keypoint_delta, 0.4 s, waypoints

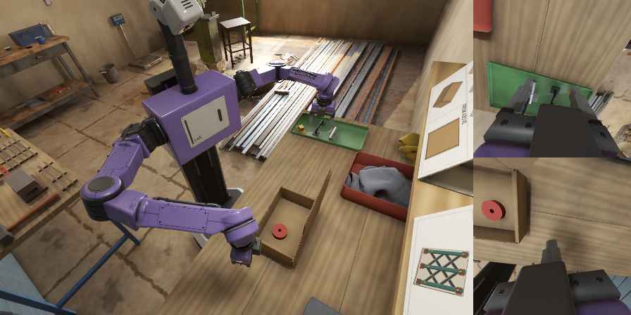R -55 678 249, 0 100 0, -23 0 -97, 0. L 314 688 851, 0 100 -1, -89 1 46, 75. Base. Camera 815, -9 71 70, 99 13 0

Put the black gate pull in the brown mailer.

R500500500501500504499500495 L564546635506499514493500491 B500500500
